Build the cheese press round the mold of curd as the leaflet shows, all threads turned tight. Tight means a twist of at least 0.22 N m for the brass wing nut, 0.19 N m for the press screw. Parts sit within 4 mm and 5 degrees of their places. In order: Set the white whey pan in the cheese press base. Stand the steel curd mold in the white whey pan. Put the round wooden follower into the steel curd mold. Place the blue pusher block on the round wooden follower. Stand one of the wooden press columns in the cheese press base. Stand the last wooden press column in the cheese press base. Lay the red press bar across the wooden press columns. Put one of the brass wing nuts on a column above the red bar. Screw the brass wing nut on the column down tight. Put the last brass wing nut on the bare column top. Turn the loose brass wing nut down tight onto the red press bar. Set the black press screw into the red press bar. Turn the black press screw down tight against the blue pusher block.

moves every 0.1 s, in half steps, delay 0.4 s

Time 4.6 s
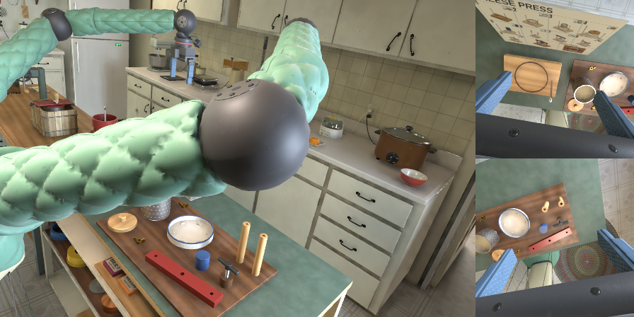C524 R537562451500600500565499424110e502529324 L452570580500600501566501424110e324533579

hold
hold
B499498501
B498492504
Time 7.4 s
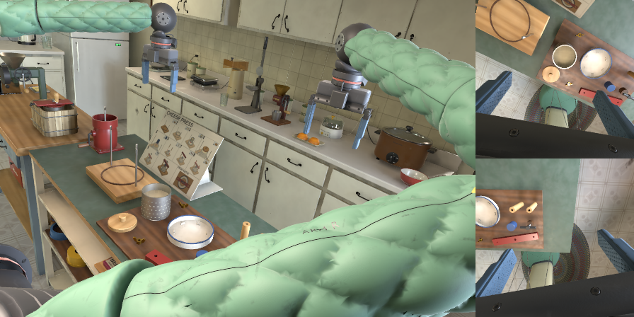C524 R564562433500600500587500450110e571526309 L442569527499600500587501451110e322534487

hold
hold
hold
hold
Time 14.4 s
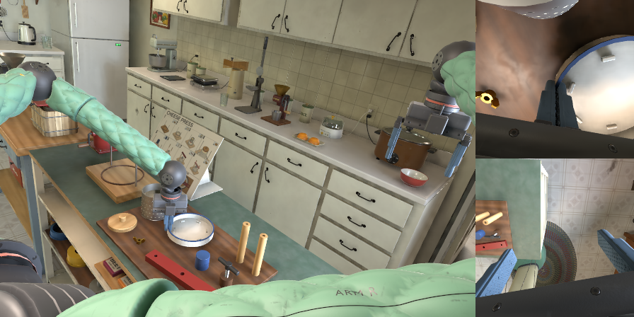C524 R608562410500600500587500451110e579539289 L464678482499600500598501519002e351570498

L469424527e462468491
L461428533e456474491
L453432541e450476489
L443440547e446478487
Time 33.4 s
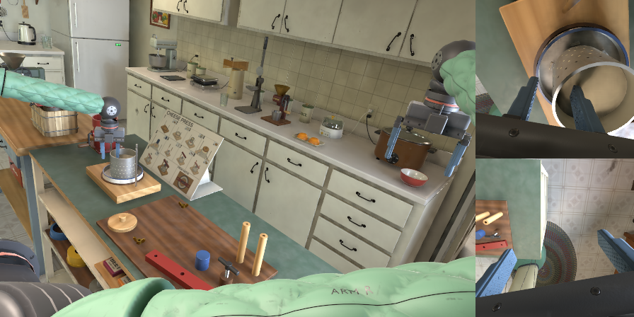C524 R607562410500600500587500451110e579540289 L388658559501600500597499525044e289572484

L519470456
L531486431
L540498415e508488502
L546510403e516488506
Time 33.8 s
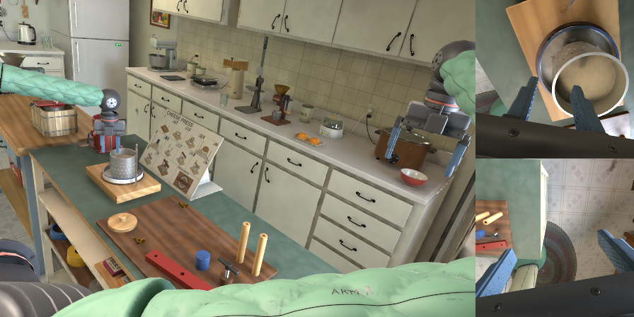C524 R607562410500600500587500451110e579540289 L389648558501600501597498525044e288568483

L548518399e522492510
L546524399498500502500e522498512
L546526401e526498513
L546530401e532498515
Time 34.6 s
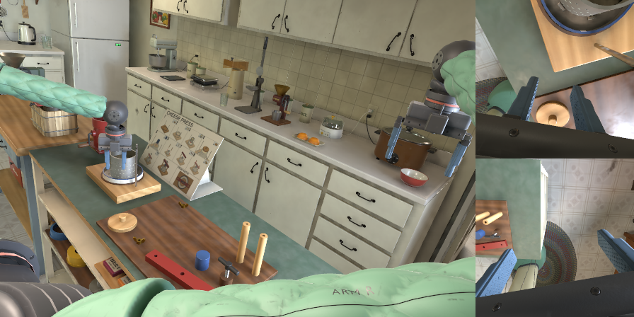C524 R607562410500600500587500451110e579540289 L407651522500600500597500525044e289565483

L538542415e554510523
L531546431e550512521
L521546452e542514517
L511540472e534516513
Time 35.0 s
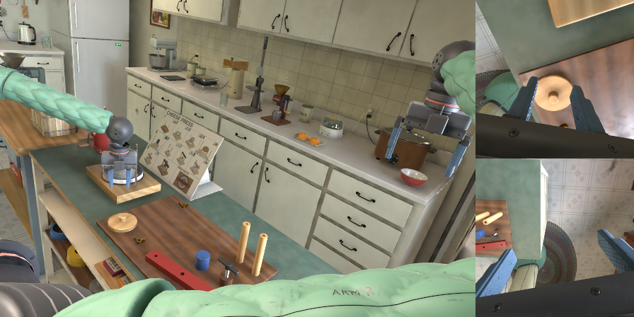C524 R607562410500600500587500451110e579540289 L417658502500600500597500525044e296565486

L502532486e524514510
L498520494
L498508496500500500500
L498502498
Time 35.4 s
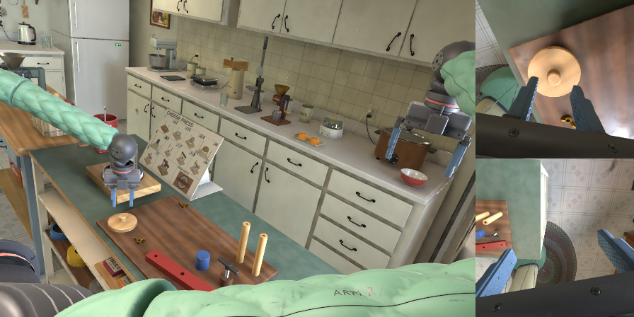C524 R608562410500600500587500451110e579540290 L423667488500600500597500525044e304567490

hold
hold
L496510500
L496522500
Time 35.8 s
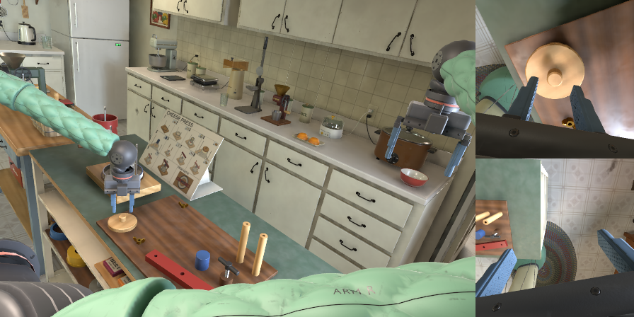C524 R607562410500600500587500451110e579539289 L424670487500600500597500525044e306569491

L496532500
L496538502
L498536500
L498526498
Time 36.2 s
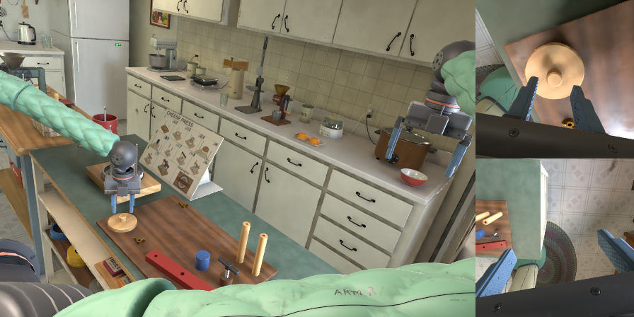C524 R607562410500600500587500451110e579539289 L424672487500600500597500525044e306570491

L498514500e512500504
hold
hold
hold
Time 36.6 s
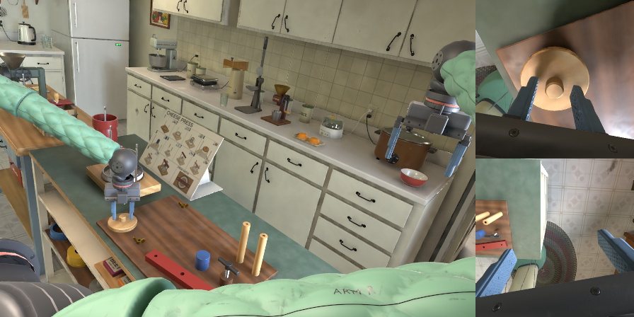C524 R607562410500600500587500451110e579539289 L424679488500600500597500525044e308573492

L496502498500500500460
L496502498500500500460
L498502498500500500460
L498500500500500500466
hold
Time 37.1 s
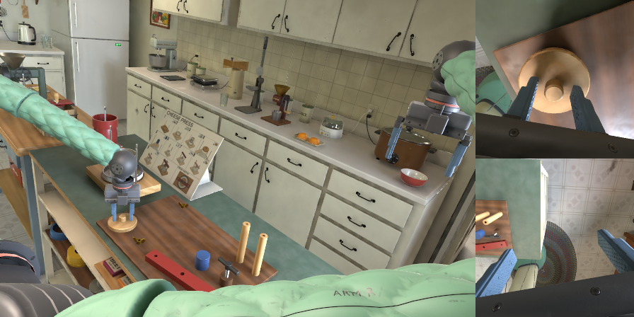C524 R607562410500600500587500451110e579540289 L424680488500600500597500525044e308574492

L498490500
L498476498
L496454498
L496434500e490466492
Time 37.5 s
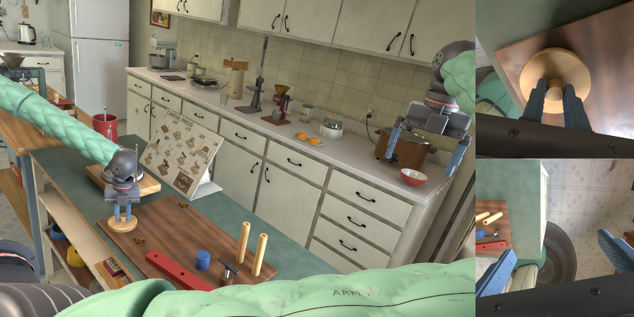C524 R607562410500600500587500451110e579540290 L424680488500600500597500525023e308574492

L496414506e488458490
L496402510e486456488
L492400514e484456486
L490408518e484462486
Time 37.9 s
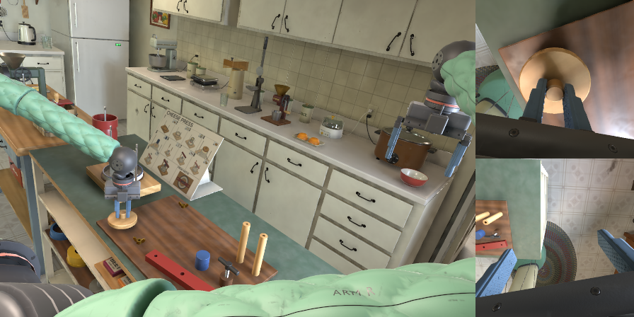C524 R607562410500600500587500451110e579540289 L424675488500600500597500525023e307572491

L491414526e486466488
L489420532e490472490
L487428534e492478492
L485434538e492480492
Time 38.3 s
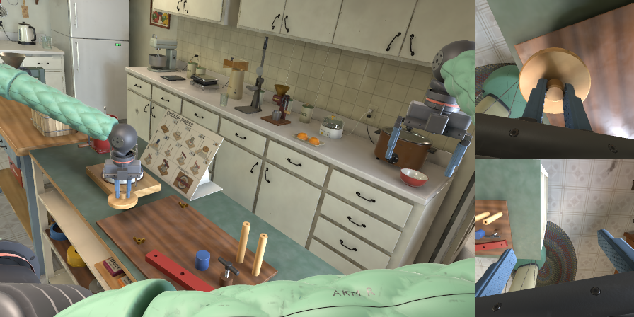C524 R607562410500600500587500451110e579540289 L423655490500600500597500525023e302563488

L483444544e492480492
L481450548
L479456554
L479462560
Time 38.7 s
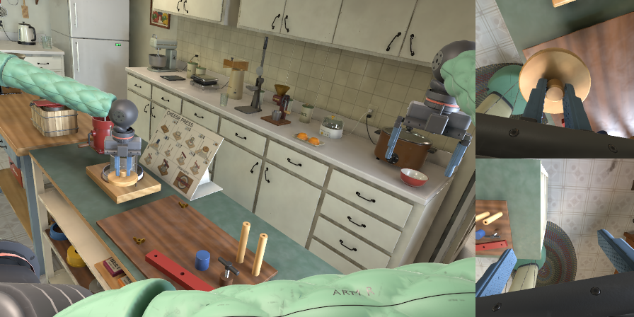C524 R607562410500600500587500451110e579539290 L421637496500600500597500525023e297557485

L475470567
L473476569e506496502
L472484579e510498504
L470490591e512500506
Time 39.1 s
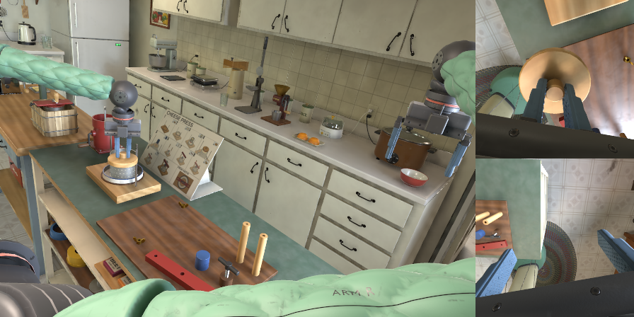C524 R607562410500600500587500451110e579540290 L418626506500600500597500525023e294554483

L468500595e518506510
L466504595e520508512
L468512593e524510514
L470518587e528510515
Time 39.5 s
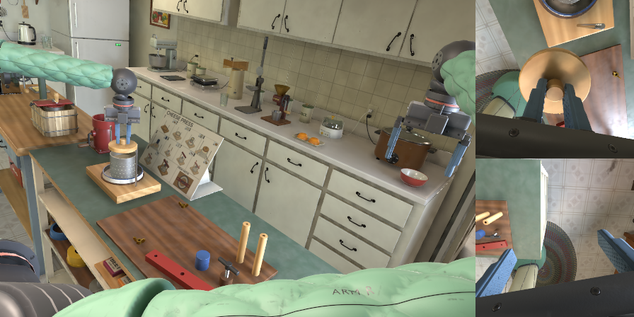C524 R607562410500600500587500451110e579540289 L413620522500600500597500525023e293554482

L474528575e530514517
L477534564e530518517
L479548556e532524519
L483558546e530524517
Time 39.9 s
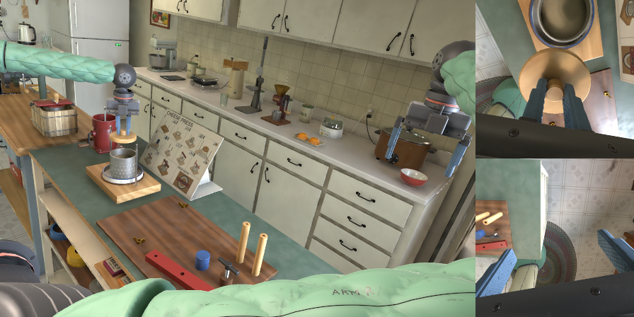C524 R607562410500600500587500451110e579540289 L407621542500600499597500525023e294556483

L487562534e530522517
L490560520e526524515
L494550510e520522512
L496536502e518516510
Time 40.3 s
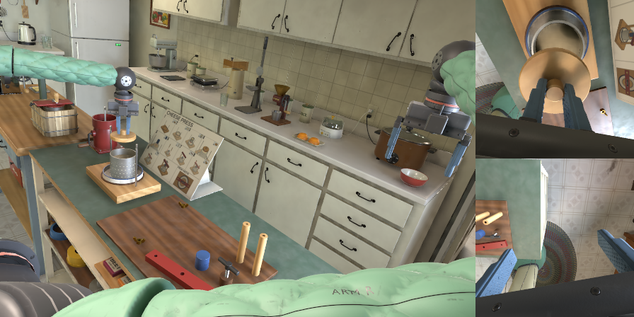C524 R607562410500600500587500451110e579540289 L402628557500600499597500525023e297560486

L498516500e518506508
L498508498
L498502498
hold
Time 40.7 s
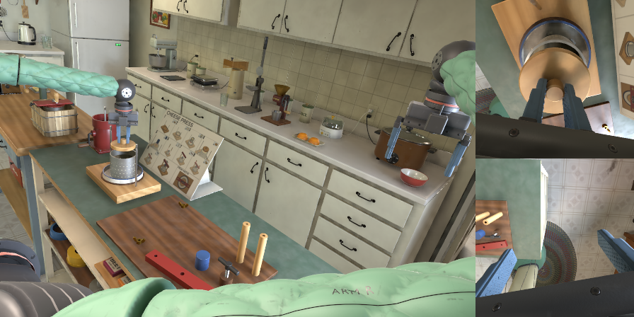C524 R607562410500600500587500451110e579540289 L401640563500600500597500525023e299565488

hold
L498504498500500498500
L498508498
L496512498
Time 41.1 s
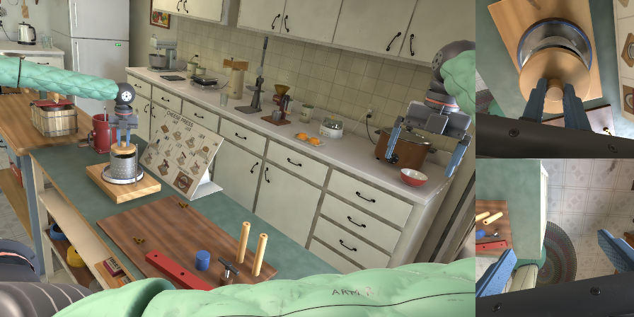C524 R607562410500600500587500451110e579540289 L401642563500600500597500525023e300565488

L498512498
L498512498
L498512498
L498512498
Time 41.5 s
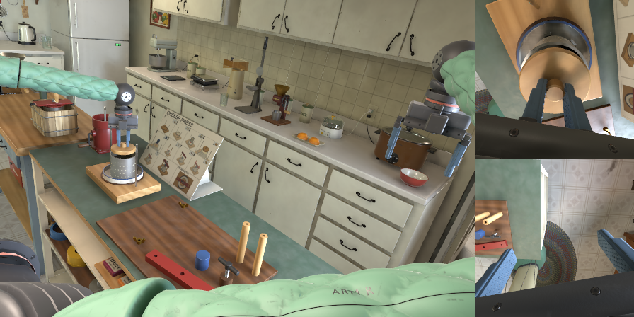C524 R607562410500600500587500451110e579540289 L401644563501600500597500525023e299566488

L498512500
L498512500
L498512498
L498512498
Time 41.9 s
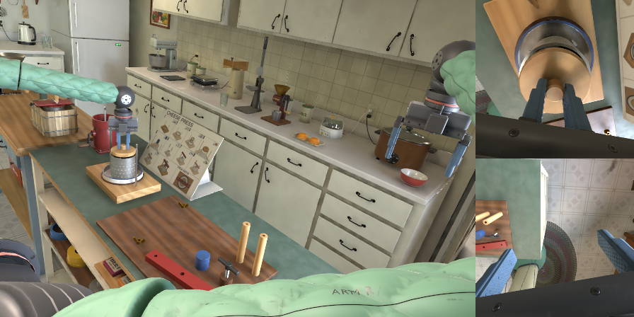C524 R607562410500600500587500451110e579540289 L401646563500600500597500525023e299567488

L496512498
L496512498
L498512498
L498512498
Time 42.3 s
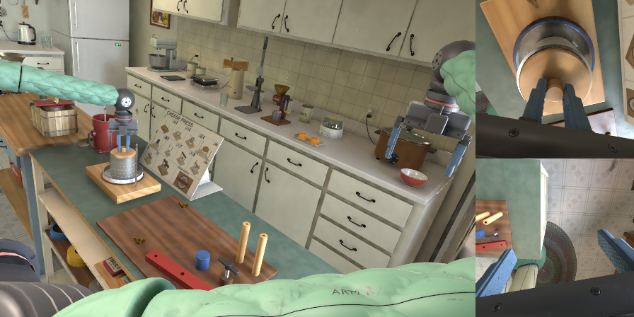C524 R607562410500600500587500451110e579540289 L401649563501600500597499525023e300568488

L498512498e520500508
L498512498
L498510498
L498512498
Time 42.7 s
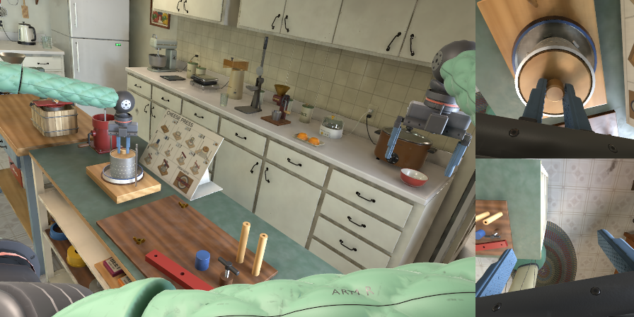C524 R607562410500600500587500451110e579540289 L401651563501600500597500525023e300569489

hold
L498500498
hold
hold
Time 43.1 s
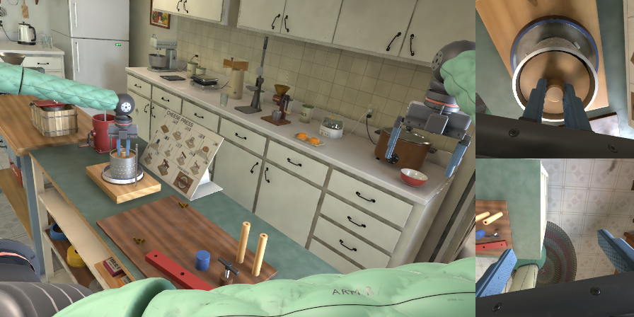C524 R607562410500600500587500451110e579540289 L401654563501600500597500525023e300569489

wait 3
L498500500500500500540
L498502500500500500540
L498502500500500500540
L498500498500500500535
L498500498
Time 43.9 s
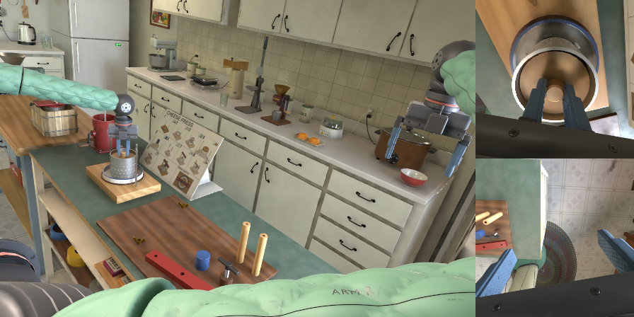C524 R607562410500600500587500451110e579540289 L401654563501600500597500525023e300570489

hold
hold
L498490498
L498476498
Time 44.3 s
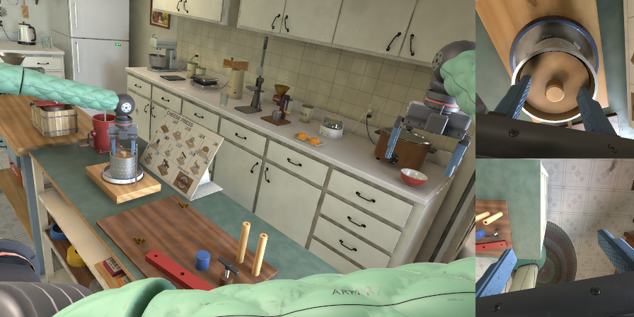C524 R607562410500600500587500451110e579540289 L401654563500600500597500525063e301570489

L498456498
L500444496
L504436490500502500500e512476500
L510438482e514472500
L518442476500502500500e518474502
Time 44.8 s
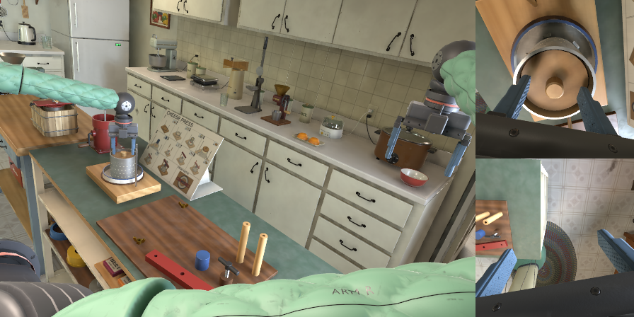C524 R607562410500600500587500451110e579540289 L401651563500600500597500525064e300569489

L523452472e522478504
L527462463e524482506
L533470457500502500500e524484506
L541476447e528484507
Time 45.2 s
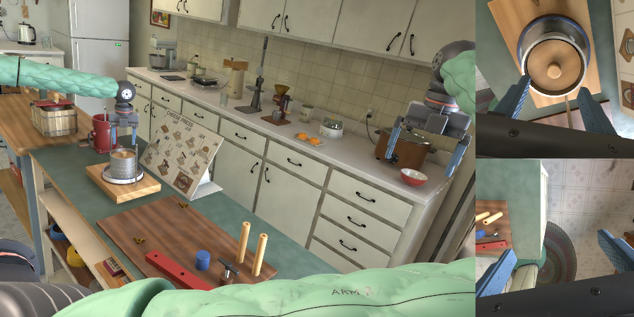C524 R607562410500600500587500451110e579540289 L402638561501600500597500524064e299564487

L547482441500502500500e532482507
L553490433
L557496427498504500500
L562504423e546490513
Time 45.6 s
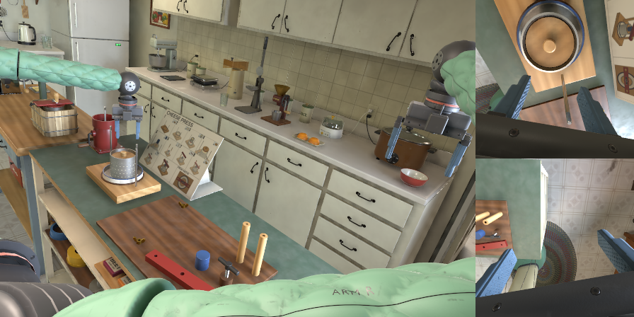C524 R607562410500600500587500451110e579540289 L408629554500600500597500523064e300560487

L568512417500504500500e554488515
L566516417e554492515
L568520417500504498500e558498517
L568526415500504498500e564498517
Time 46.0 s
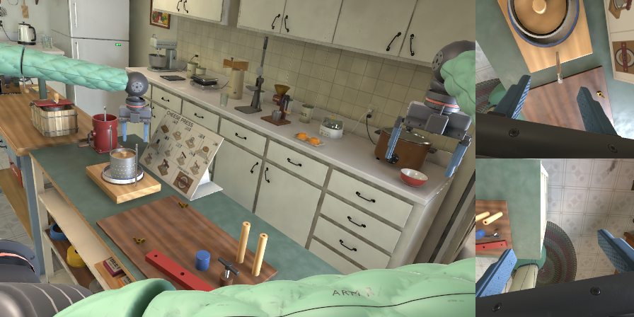C524 R607562410500600500587500451110e579540289 L420627540500600500598500522064e304557488

L566528417500504500500e568498517
L566532415498504500500e574500516
L566532417498504498500e576502514
L564532419500504498500e578502512
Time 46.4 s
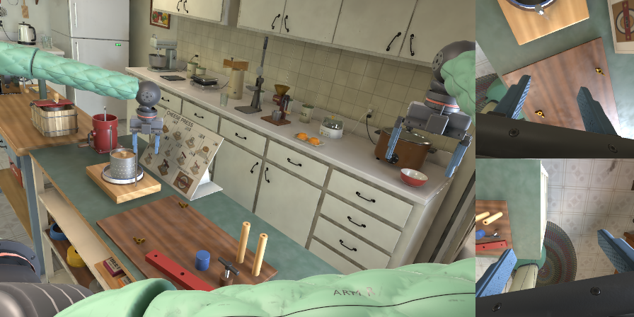C524 R608562410500600500587500451110e579540289 L435630522500600500598500519064e313555490

L568532415500504500500e584504512
L566530419500504500500e586504510
L566532417500504500500e592506508
L564532417500504498500e590508506
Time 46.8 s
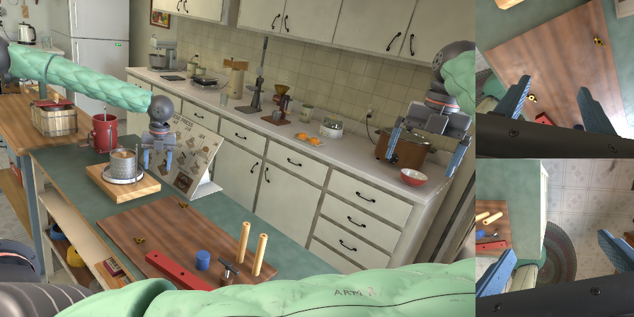C524 R608562410500600500587500451110e579540289 L449636505500600500599500516064e326554492

L566532417e594512504
L564532419500504500500e596512500
L564534419e600514496
L566534421500504498500e598518494
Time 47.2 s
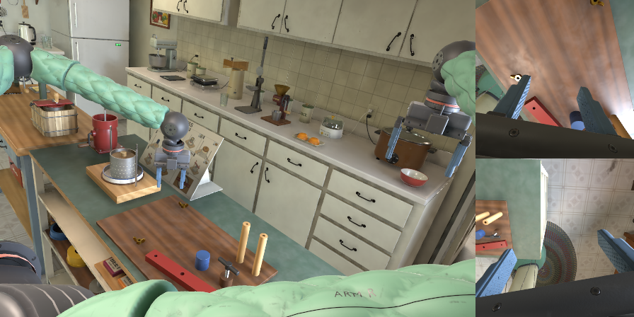C524 R608562410500600500587500451110e579540289 L464642487500600500599500513064e342554494

L564538421e596522492
L560544423498502500500e600524488
L555548431500502500500
L543546445
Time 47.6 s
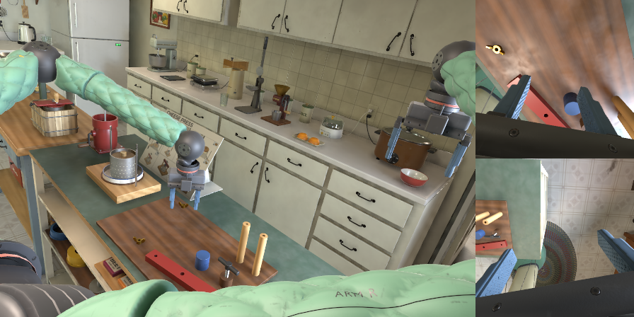C524 R607562410500600500587500451110e579540289 L479649469500600500599500511064e361555494

L529546459500502498500
L516538476
L506532488
L500520496
